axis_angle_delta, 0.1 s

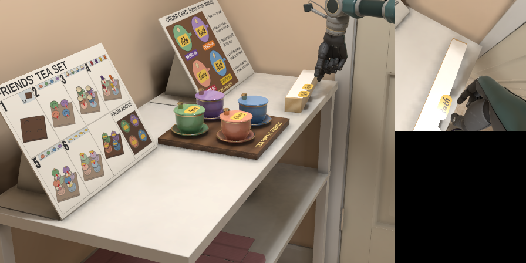R 393 -504 861, 21 54 -81, -6 -82 -56, 10, tips 15 29 125, 15 64 126, 7 43 74, -9 40 66, -21 39 59. Base. Camera -64 1401 1433, 39 -85 -36, -91 -41 -2

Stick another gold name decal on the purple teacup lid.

position: 0.4 0.1 -2.0; rotation: 0.19 0.10 0.98 0.5; thumb: 0.0 0.0 0.0; index: 0.0 0.0 0.0; middle: 0.0 0.0 0.0; ring: 0.0 0.0 0.0; little: 0.1 0.0 -0.1
base: 0.0 0.0 0.0
